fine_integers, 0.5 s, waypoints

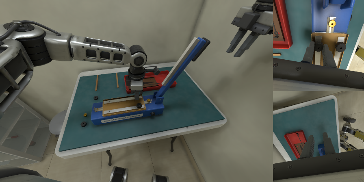R 532 -284 323, 0 0 -100, -94 -34 0, 24. L 447 64 110, 0 0 -100, -99 -15 0, 22. Base. Head 9 47. Camera 119 13 497, 67 11 -73, 16 -99 0
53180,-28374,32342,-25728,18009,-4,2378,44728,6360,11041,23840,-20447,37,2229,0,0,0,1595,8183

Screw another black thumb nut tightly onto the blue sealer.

53159,-28390,32366,-25725,18009,-4,2378,44742,6339,11054,9044,-30066,24,30,-3,6,0,1574,8162
